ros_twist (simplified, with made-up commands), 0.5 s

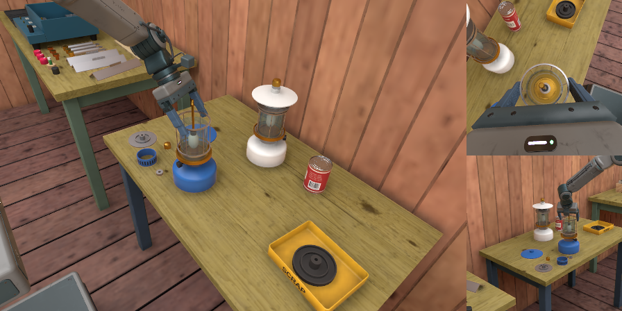R 636 -1 209, 23 -49 -84, -90 -43 1, 94. Base. Camera 257 -586 661, 52 58 -63, 77 -64 5

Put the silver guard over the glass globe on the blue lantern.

twist: {linear: {x: -0.001, y: 0.000, z: -0.015}, angular: {x: 0.00, y: 0.00, z: 0.00}}
gripper: {position: 0.090}
cmd_vel: {linear: {x: 0.000, y: 0.000}, angular: {z: 0.000}}
